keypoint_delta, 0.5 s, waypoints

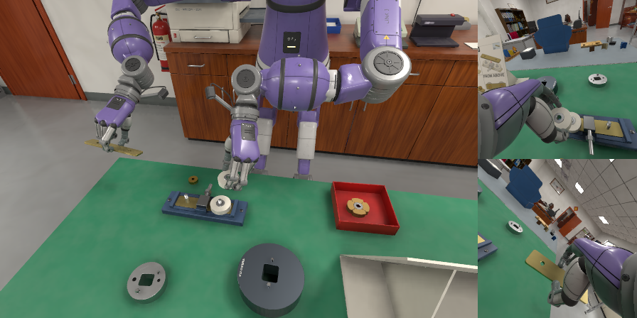R -345 402 526, -27 91 -32, -16 -37 -91, 17, tips 16 24 107, 18 67 108, 6 45 63, -10 43 56. L -44 427 438, -34 93 -9, -28 -1 96, 45, tips 15 -15 124, 24 -75 125, 6 -76 125, -10 -43 56. Base. Camera 534, -3 65 76, 100 5 0

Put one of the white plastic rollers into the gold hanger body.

R500499500498494486503506514t500506498i501491496m500500500r500500500 L448503505503499493484499519t500483497i499510498m500509498r500501501
